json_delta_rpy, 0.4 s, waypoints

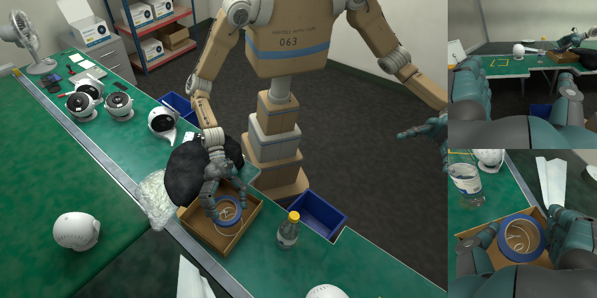R 588 -432 127, 83 -2 -56, 13 -96 23, 102, tips 0 -64 181, 43 64 184, 14 64 184, -14 64 184, -43 64 184. L 589 355 218, 50 -86 -7, -87 -50 1, 156, tips 0 97 180, 43 -93 183, 14 -93 183, -14 -93 183, -43 -93 183. Camera 1030 -519 966, -65 13 -75, 23 97 -4

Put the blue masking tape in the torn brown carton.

{"right": {"position": {"x": 0.8, "y": -0.4, "z": -45.7}, "rotation": {"roll": 0.1, "pitch": 0.1, "yaw": 0.0}, "grip": 0.56, "thumb": {"thumb_x": 0.0, "thumb_y": 23.8, "thumb_z": -0.9}, "index": {"index_x": 0.0, "index_y": -10.3, "index_z": 0.1}, "middle": {"middle_x": 0.0, "middle_y": -10.3, "middle_z": 0.1}, "ring": {"ring_x": 0.0, "ring_y": -10.3, "ring_z": 0.1}, "little": {"little_x": 0.0, "little_y": -12.4, "little_z": 0.1}}, "left": {"position": {"x": 0.1, "y": -0.2, "z": 0.1}, "rotation": {"roll": 0.0, "pitch": -0.1, "yaw": 0.0}}}
